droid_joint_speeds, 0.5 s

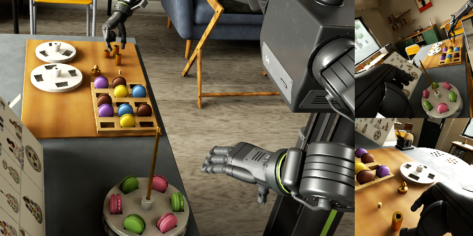R joints 55 74 -81 50 148 -66 -63, 442 -526 65, -17 41 -90, 92 39 0, 20, tips 13 17 104, 13 62 105, 5 37 62, -8 34 55, -18 33 50. L joints -49 69 69 114 128 -80 -35, 336 374 298, -3 -36 -93, -66 71 -25, 81, tips 13 10 103, 18 -89 104, 3 -90 105, -11 -90 102, -24 -88 86. Torso joints 775. Base. Camera 616 906 804, -24 -79 -57, -97 19 14

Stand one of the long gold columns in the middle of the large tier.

[0.00, 0.01, 0.00, 0.02, 0.00, 0.01, 0.01, 0.76, 0.000, 0.000, 0.000, 0.000, 0.000, 0.000, 0.000, 0.000, 0.000, 0.000, 0.000, 0.000, 0.000, 0.000, 0.000, 0.00, 0.00, 0.00, 0.00, 0.00, 0.00, 0.00, 0.00, 0.000, 0.000, 0.000, 0.000, 0.000, 0.000, 0.000, 0.000, 0.000, 0.000, 0.000, 0.000, 0.000, 0.000, 0.000, 0.000, 0.000, 0.000, 0.000]
